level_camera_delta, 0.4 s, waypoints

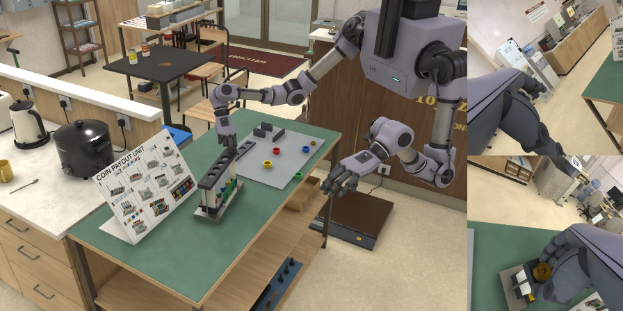R -37 913 1507, -1 100 1, 28 1 -96, 36, tips 15 21 124, 23 72 125, 5 72 125, -11 40 66, -27 37 59. L 295 749 987, -32 94 -11, 85 34 41, 96, tips 15 12 123, 26 -105 124, 5 -106 125, -16 -106 122, -40 -102 103. Base. Camera 1116, -1 53 84, 100 3 0

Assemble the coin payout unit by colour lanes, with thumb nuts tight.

R501498499500441499499t500500500i500500500m500499500r500500500l500500499 L500500500500500500500 B500500500
